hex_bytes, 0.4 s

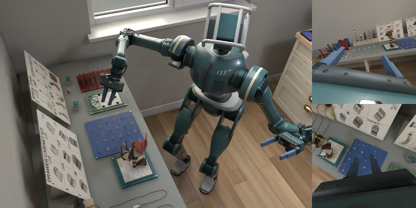R -210 1183 1131, -30 81 -50, -86 -1 51, 31. L 547 1124 807, -91 7 -40, -34 41 84, 110. Base. Camera 1411, 3 73 69, 100 -4 0

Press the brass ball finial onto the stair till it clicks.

661C8F8025EC801B07B7B800800800800800800000800800800
